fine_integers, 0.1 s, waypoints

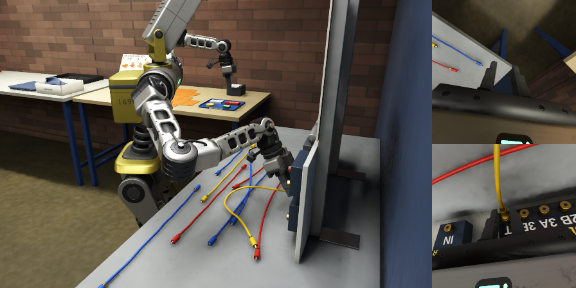R 476 -338 63, 44 -20 -88, 41 91 -1, 21. L 312 429 205, 14 0 -99, -1 100 0, 28. Base. Camera 264 -1227 569, -1 93 -37, 100 1 -1
47577,-33794,6331,5477,25925,-1469,2115,31235,42949,20451,-81,30045,15,2771,0,0,0

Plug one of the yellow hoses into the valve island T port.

47490,-33748,6347,5457,25952,-1456,2851,31134,43051,20457,-5,30062,-57,2771,-9,2,-1
